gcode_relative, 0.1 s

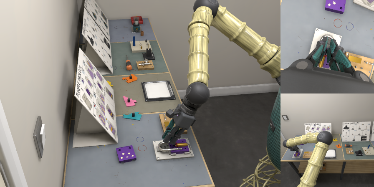R 642 123 68, 41 9 -91, 20 -98 0, 11. Base. Camera 679 1081 930, 7 -83 -56, -100 -8 -1

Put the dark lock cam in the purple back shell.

G91 G1 X0.0 Y0.2 Z-2.1 A0.0 B0.0 C0.0 S7.4
